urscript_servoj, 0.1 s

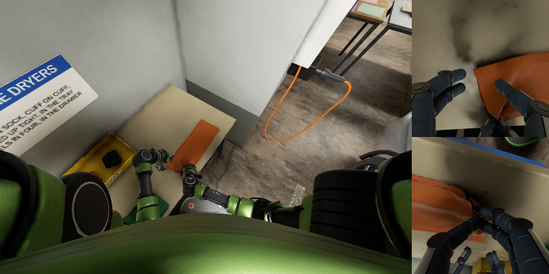R joints -67 -6 83 -54 -58 -66, 325 135 856, 23 37 -90, -95 29 -13, 0, tips 0 -5 145, 12 7 147, -12 6 147. L joints 19 -18 101 40 -70 108, 368 244 872, -3 -6 -100, 72 -70 2, 42, tips 0 30 146, 12 -29 146, -12 -29 146. Torso joints 798. Base. Head 0 63. Camera 95 1 1784, 45 0 -89, 0 -100 0
servoj([-1.1682, -0.1124, 1.4520, -0.9400, -1.0176, -1.1563]) # right
rq_move(255) # right
set_thumb([0.000, -0.005, 0.145]) # right
set_index([0.012, 0.007, 0.147]) # right
set_middle([-0.012, 0.006, 0.147]) # right
servoj([0.3358, -0.3061, 1.7581, 0.7038, -1.2264, 1.8895]) # left
rq_move(170) # left
set_thumb([0.000, 0.030, 0.146]) # left
set_index([0.012, -0.029, 0.146]) # left
set_middle([-0.012, -0.029, 0.146]) # left
set_torso([0.798])
set_base([0.000, 0.000, 0.0000])
set_head([0.0002, 1.0996])

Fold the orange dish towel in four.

set_thumb([0.000, 0.018, 0.132]) # right
set_index([0.012, -0.013, 0.137]) # right
set_middle([-0.012, -0.014, 0.137]) # right
servoj([0.3074, -0.3132, 1.7341, 0.7117, -1.1816, 1.8642]) # left
set_thumb([0.000, 0.030, 0.145]) # left
set_base([0.000, 0.000, -0.0001])
set_head([0.0013, 1.0991])
